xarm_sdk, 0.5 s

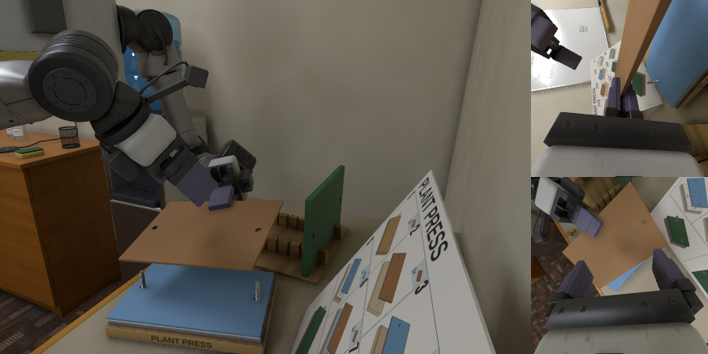R 560 45 245, -3 62 -79, 100 2 -2, 94. L 502 144 156, 71 -68 -20, 2 31 -95, 4. Base. Camera 959 -150 392, -72 62 -32, 65 76 0
right.set_servo_cartesian([560.2, 44.8, 245.0, -178.3, -38.2, 90.1])
right.set_gripper_position(850)
left.set_servo_cartesian([502.0, 143.7, 156.4, -102.0, 13.4, -136.7])
left.set_gripper_position(33)
base.move(0.0, 0.0, 0.0)

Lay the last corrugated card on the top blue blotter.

right.set_servo_cartesian([560.2, 44.6, 245.1, -178.3, -38.3, 90.1])
left.set_servo_cartesian([502.1, 115.0, 89.7, -97.5, 2.1, -124.1])
left.set_gripper_position(2)
